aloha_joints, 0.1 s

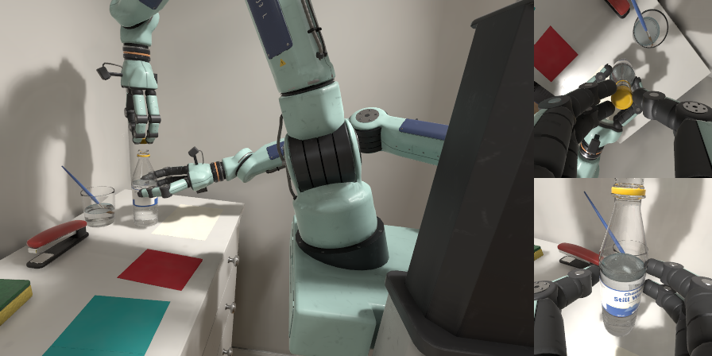R joints -43 97 39 59 55 23 -45, 253 655 959, -33 91 -24, 94 34 0, 52, tips 0 -39 176, 15 36 177, -15 36 178. L joints -5 -5 -62 102 -37 75 154, 246 668 1105, 0 0 -100, 67 74 0, 21, tips 0 24 177, 15 -17 178, -15 -22 178. Torso joints 531. Camera -443 293 1237, 95 5 -29, 8 -99 9
[-0.087, -0.080, -1.080, 1.776, -0.652, 1.314, 2.696, 0.14, 0.000, 0.024, 0.177, 0.015, -0.017, 0.178, -0.015, -0.022, 0.178, -0.757, 1.690, 0.687, 1.024, 0.968, 0.393, -0.793, 0.34, 0.000, -0.039, 0.176, 0.015, 0.036, 0.177, -0.015, 0.036, 0.178, 0.531]

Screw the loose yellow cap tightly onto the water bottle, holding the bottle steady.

[-0.086, -0.071, -1.086, 1.784, -0.638, 1.298, 2.697, 0.04, 0.000, 0.016, 0.174, 0.015, -0.012, 0.176, -0.015, -0.016, 0.176, -0.757, 1.690, 0.686, 1.023, 0.967, 0.394, -0.792, 0.24, 0.000, -0.017, 0.170, 0.015, 0.020, 0.174, -0.015, 0.019, 0.174, 0.531]
